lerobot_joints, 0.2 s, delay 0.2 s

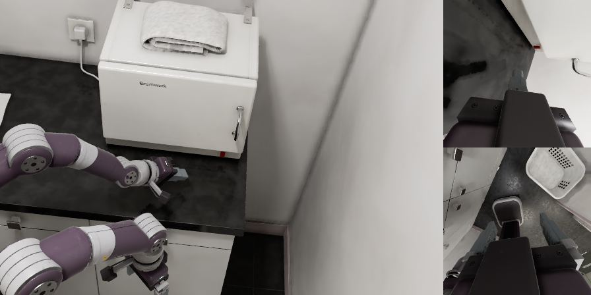R joints -2 0 12 113 0 55 2, 372 -181 1062, 0 0 -100, 0 -100 0, 94. L joints -14 33 20 85 23 -14 58, 672 54 1002, 82 -11 -57, 51 -32 80, 0. Torso joints 684. Camera 23 -641 2221, 50 43 -75, 74 -66 11
{"right_j1.pos": -1.5, "right_j2.pos": 0.4, "right_j3.pos": 12.1, "right_j4.pos": 112.6, "right_j5.pos": -0.1, "right_j6.pos": 54.8, "right_j7.pos": 1.5, "right_grip.pos": 100, "left_j1.pos": -14.4, "left_j2.pos": 33.4, "left_j3.pos": 19.6, "left_j4.pos": 84.9, "left_j5.pos": 22.7, "left_j6.pos": -14.5, "left_j7.pos": 57.5, "left_grip.pos": 0, "t1.pos": 684.1}

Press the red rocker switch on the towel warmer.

{"right_j1.pos": -1.5, "right_j2.pos": 0.4, "right_j3.pos": 12.1, "right_j4.pos": 112.6, "right_j5.pos": 0.0, "right_j6.pos": 54.9, "right_j7.pos": 1.4, "right_grip.pos": 100, "left_j1.pos": -18.0, "left_j2.pos": 48.9, "left_j3.pos": 12.3, "left_j4.pos": 72.8, "left_j5.pos": 46.5, "left_j6.pos": -22.4, "left_j7.pos": 49.9, "left_grip.pos": 0, "t1.pos": 684.1}
